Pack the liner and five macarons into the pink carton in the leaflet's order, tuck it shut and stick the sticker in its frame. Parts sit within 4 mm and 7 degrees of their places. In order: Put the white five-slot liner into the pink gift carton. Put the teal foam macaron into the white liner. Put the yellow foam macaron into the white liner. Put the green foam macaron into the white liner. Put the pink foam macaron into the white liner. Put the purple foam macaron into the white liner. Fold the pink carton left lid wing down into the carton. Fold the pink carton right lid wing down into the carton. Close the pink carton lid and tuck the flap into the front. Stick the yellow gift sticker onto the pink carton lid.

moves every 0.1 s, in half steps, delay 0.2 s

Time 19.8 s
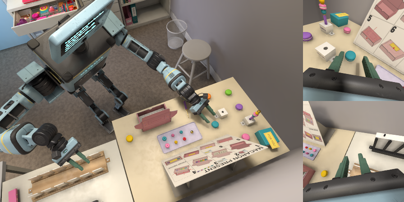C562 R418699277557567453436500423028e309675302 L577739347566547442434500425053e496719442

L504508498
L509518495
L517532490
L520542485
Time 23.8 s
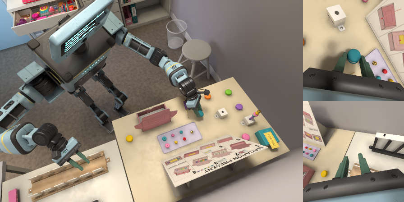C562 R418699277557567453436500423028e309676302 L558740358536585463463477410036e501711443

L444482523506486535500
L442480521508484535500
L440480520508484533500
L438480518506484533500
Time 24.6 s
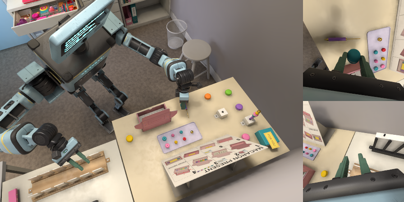C562 R417700277557567453436500423028e309676302 L532732366497597475499475403036e502709442

L436492500504482534500e509488509
L435498496504482534500e507492509
L435504492504482532500e505496507
L438508486504482530500e503498508
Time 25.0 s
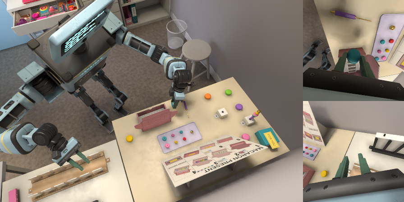C562 R417700277557567453436500423028e309676302 L520731366480595477515480403036e503707444

L443514483503482528500e498508502
L460514485501486522500e494514499
L474512489500492514500
L487506494
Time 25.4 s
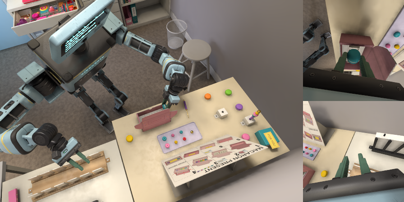C562 R417699277557567453436500423028e309676302 L507733363462589475533488406036e503708445

L496502499500498502500
hold
hold
L500510496
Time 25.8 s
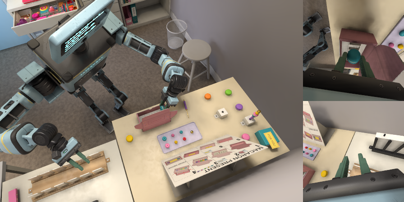C562 R418700277557567453436500423028e309676302 L505734362460588474535489407036e503709445

L499520492
L499534488500500502500
L500544486
L501546490
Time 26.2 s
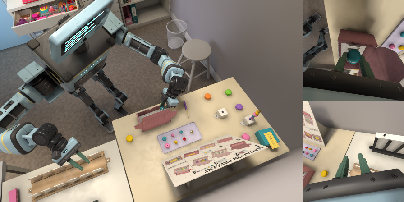C562 R417700277557567453436500423028e309676302 L505736361460588474535489407036e502710445

L500538496498500500500
L500528498
L500516500
L500506500
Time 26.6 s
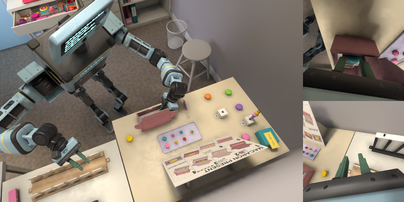C562 R418699277557567453436500423028e309676302 L505746359459587474535489407036e500714444

hold
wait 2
L500500500500500500512
hold
hold
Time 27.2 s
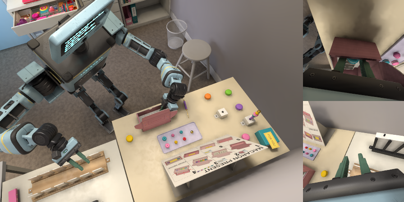C562 R418699277557567453436500423028e309676302 L505747359459587473535488407037e500714444

hold
hold
hold
L500488502
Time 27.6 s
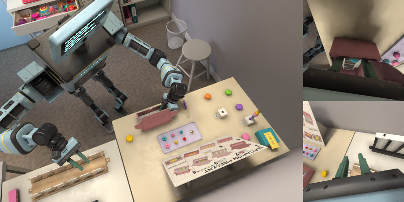C562 R418699277557567453436500423028e309676302 L505747359459587473535488407048e500714444

L499472504
L497448506
L491436507500502496505
L482442504497508488500
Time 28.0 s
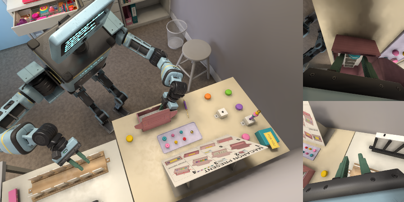C562 R418700277557567453436500423028e309676302 L505741360459587473535488407048e501712444

L472462499494514483500
L461480495493520477500
L457490491493522473500
L456494487490524471500
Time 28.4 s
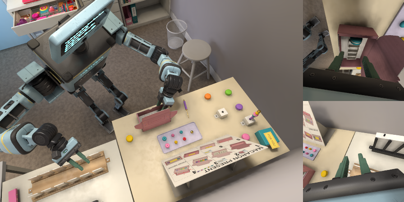C562 R418699277557567453436500423028e309676302 L500732360466590473527482405053e503709445

L458494487490524471500
L458494485490526471500
L458496483490526471500
L460496483490524471500
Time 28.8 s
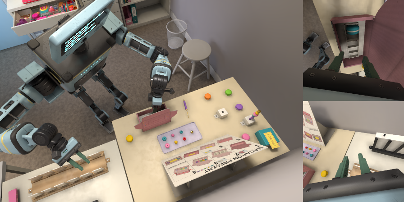C562 R418699277557567453436500423028e309676302 L490731357483594472502472404053e502708443

L459496481490524471500
L461498481491526473500
L461498481493526473500
L463500478493526473500
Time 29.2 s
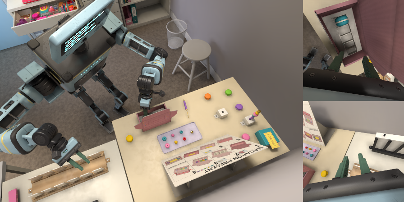C562 R417699277557567453436500423028e309676302 L481730353498594467477468408053e501707439

L461500477491526473500
L463502478491526473500
L465502478491526473500
L465504476491526473500
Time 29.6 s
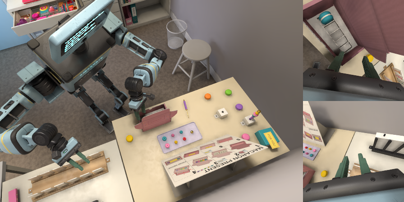C562 R418700277557567453436500423028e309676302 L474730349509592461456469416053e500706436

L465506474491528473500
L467508474491528473500
L467508476491528475500
L467510474491528475500
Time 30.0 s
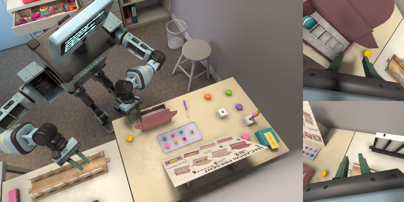C562 R418700277557567453436500423028e309676302 L466731343520585452432476431053e497705430

L469514474491528475500
L470516471491528475500
L474518471489528475500
L476520469489528477500
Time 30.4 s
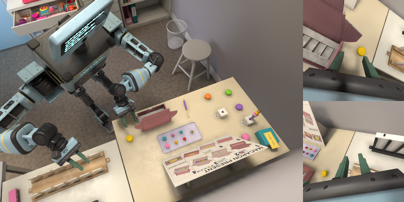C562 R418700277557567453436500423028e309676302 L460734338524579443417486446053e495704427

L476520471491526479500
L483516478492518485500
L490510487495512491500
L495506495
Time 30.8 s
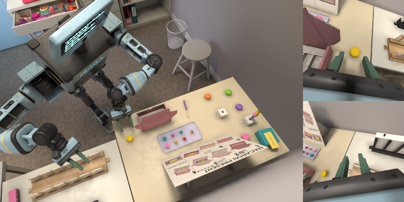C562 R417700277557567453436500423028e309676302 L454738331524569432406498465053e493705424

L498502498500502498500
L500500500
hold
hold
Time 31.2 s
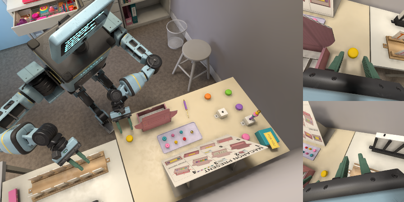C562 R418699277557567453436500423028e309676302 L454739330524568431405500468053e493706424

hold
L501508496
L503518490
L502532484
L503544477
L505546477
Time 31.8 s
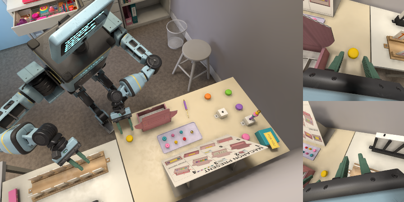C562 R418699277557567453436500423028e309676302 L454741329524568431405500468053e491707424

L506542481498500500494
L502530488e494508497
L501518492500500500500e498502496
L501506496
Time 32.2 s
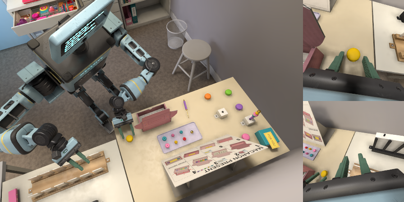C562 R417700277557567453436500423028e309676302 L455750325524568431405500468047e489711423

hold
hold
L500500500500500500489
hold
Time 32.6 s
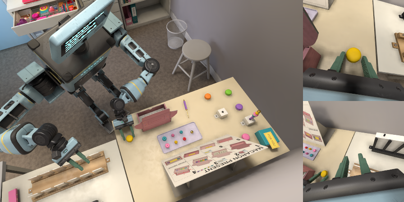C562 R418699277557567453436500423028e309676302 L455752324524568431405500468047e489711422

hold
hold
hold
hold
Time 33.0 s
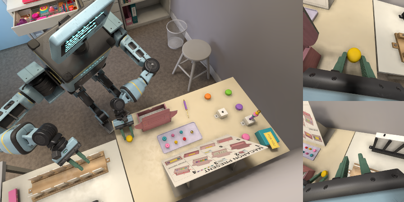C562 R418699277557567453436500423028e309676302 L455752324524568431405500468038e489711422

L500500500500500500497
L500500500500500500496
L500500500500500500509
hold
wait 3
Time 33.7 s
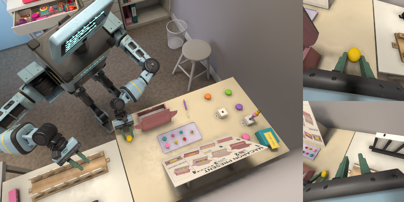C562 R418699277557567453436500423028e309676302 L455752324524568431405500468036e489711422

hold
L502500500
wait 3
L500490502
L499478504500498502500
L499466512501496508500
L501458524502492514500
L503458540504486520500
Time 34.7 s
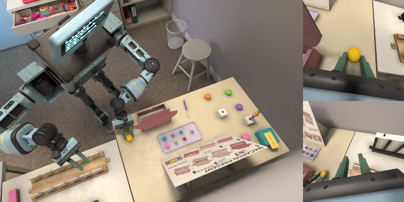C562 R418699277557567453436500423028e309676302 L455749324524569431406499467036e490710423

L504464552507480525500
L509468555508478529500
L511470553506478532500e524496533
L513470553506478532500e524496533
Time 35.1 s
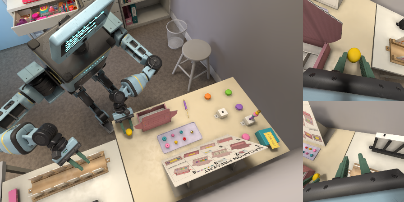C562 R417699277557567453436500423028e309676302 L456741333520574436412485456036e494709428

L517470552508480529500
L518474550508480529500
L520474550508478529500
L522476550508478531500
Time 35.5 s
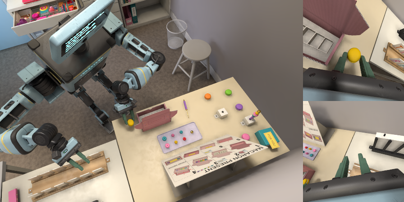C562 R417700277557567453436500423028e309676302 L459734345511581442425469442036e499709436

L524476549508478531500
L524478549508478529500
L526478549508480529500
L528478547506480530500
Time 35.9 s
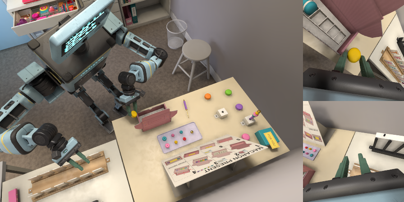C562 R418699277557567453436500423028e309676302 L464728356502585447445457429036e503710445

L528480547506478530500
L528480547508478529500e514496551
L530480547508478529500
L530480549508478529500
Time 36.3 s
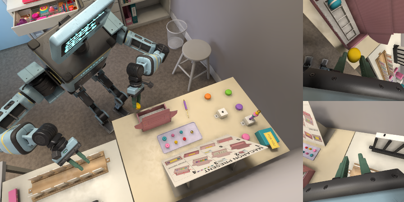C562 R418699277557567453436500423028e309676302 L469724365492586450464451421036e505711453

L530482549508480531500
L530480547508480531500
L532482546508478529500
L532480544507478527500
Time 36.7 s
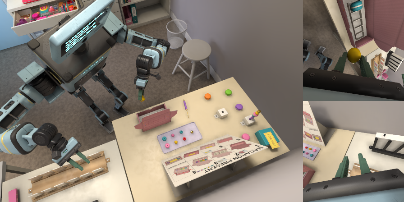C562 R418700277557567453436500423028e309676302 L476719377479585452492450414036e507711468

L529482541507482525500
L522486530504486520500
L512492519504490514500
L505496507
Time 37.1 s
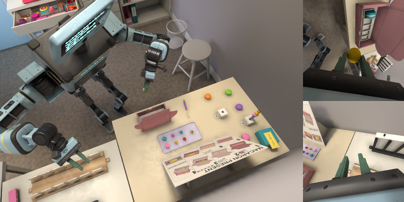C562 R418699277557567453436500423028e309676302 L482715385470583452513454412036e507710476

hold
hold
hold
B501501499
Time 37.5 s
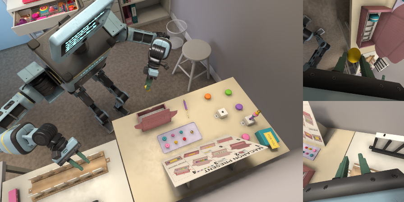C562 R418699277557567453436500423028e309676302 L483714387467582452520457412036e507710479

B503505497
B506510493
B510515490
B514520487
B517525484
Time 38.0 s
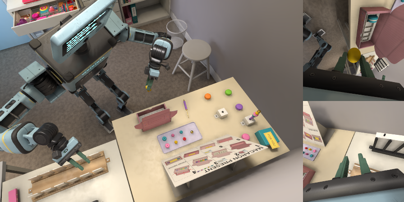C562 R419699277556567452434500424028e311676305 L486714387466582453518457412036e512710478

B519529480
B521531478
B523533477
B525535476
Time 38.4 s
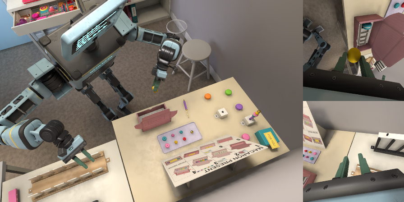C562 R424699279553567448430500428028e317676312 L497714384464582455513457411036e528710474

B526537475
B525537475
B524536476
B524534477
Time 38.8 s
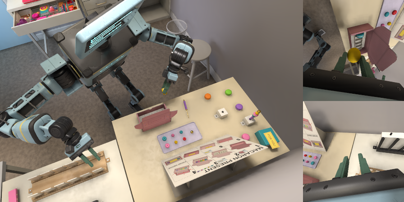C562 R430700280550567445426500433028e324676319 L510714381461582457507457410036e544710469

L500500500 B522532478
B520529480
B518526482
B515522485
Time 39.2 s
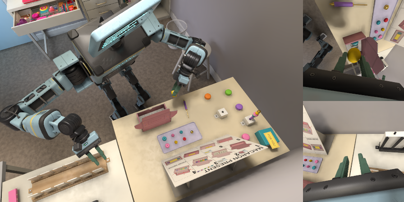C562 R436700281546567442421500438028e334676328 L523714376458582460501457410036e563710461

B512518488
B509513492
B505507495
hold
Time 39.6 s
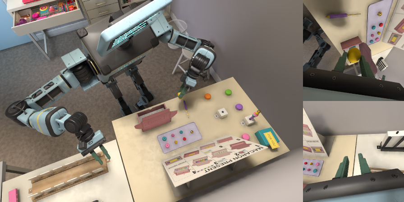C562 R440699282543567440419500442028e341676333 L531714373456582462497457410036e577710455

hold
hold
hold
hold
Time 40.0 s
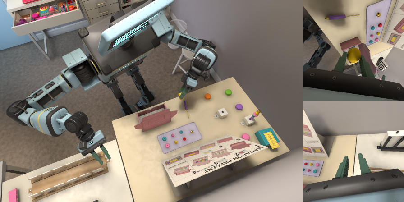C562 R440699282543567440419500442028e341676334 L531714372456582462497457410036e578710454

hold
L490504497502498502500
L475510493505494505500
L454518488507488511500
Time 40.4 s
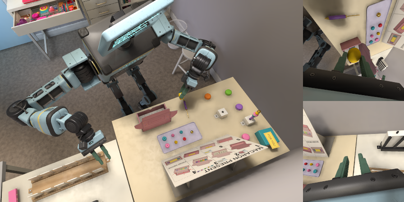C562 R440699282543567440419500442028e341676334 L531715372456582462497457410036e578710454

L437524482510484517500
L427530477515482520500
L424534475517482522500
L426536473517482522500
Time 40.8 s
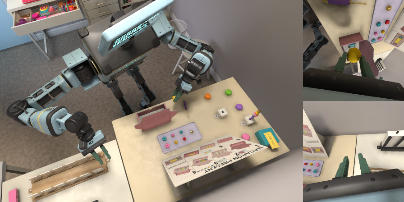C562 R440699282543567440419500442028e341676334 L519720368451579464512465407036e574715448

L430536470517482522500
L436538470517484522500
L444536471517484520500
L459528479512488513500
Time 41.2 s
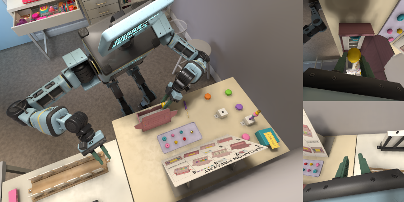C562 R440699282543567440419500442028e341676334 L503728362442575467529480406036e567722440

L476518487507494507500
L489508493502498504500
hold
L500500500
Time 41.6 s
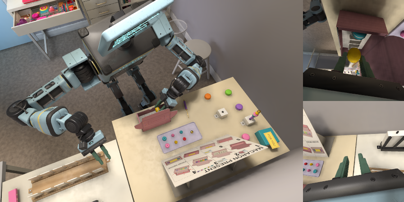C562 R440699282543567440419500442028e341676334 L497732358439573468535489407036e563726437

hold
L502502500
L502510498
L501520496
L501536492
L501546490
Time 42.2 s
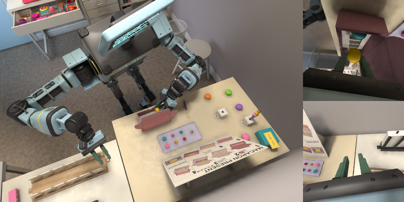C562 R440699282543567440419500442028e341676334 L497733358439573468535489407036e563726437

L499546492
L499540494
L500528498
L502518500
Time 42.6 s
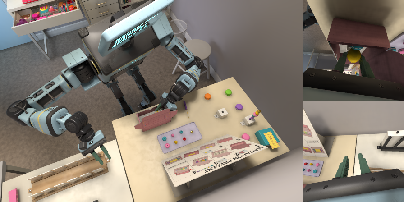C562 R440700282543567440419500442028e341676334 L497742356439573468535489407036e561730439

hold
hold
hold
L498500500500498500512
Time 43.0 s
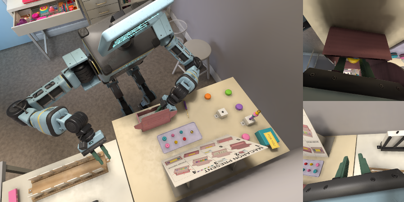C562 R440699282543567440419500442028e341676334 L498746356439573468535488407036e560731440

hold
L500500500
hold
hold
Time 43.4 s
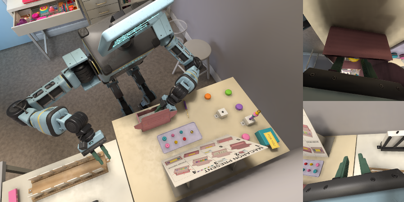C562 R440699282543567440419500442028e341676334 L497746356439573468536488407048e560732440

hold
L500486502
L499470504
L501450508500502498500
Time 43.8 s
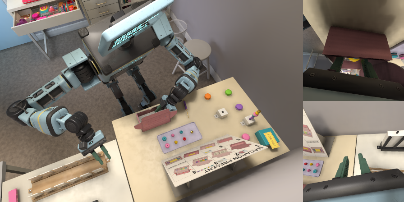C562 R440700282543567440419500442028e341676334 L498746356439573468536489407048e560731440

L508438513500504496505
L527450521499506488500
L548472526497510478500
L566490532496514470500
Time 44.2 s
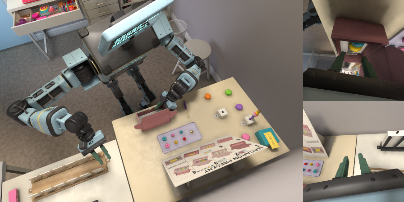C562 R440700282543567440419500442028e341676334 L499735358441574468534487407053e564726438

L579502535496516466500
L585510534496516464500
L585510534496516464500
L585508536496516464500
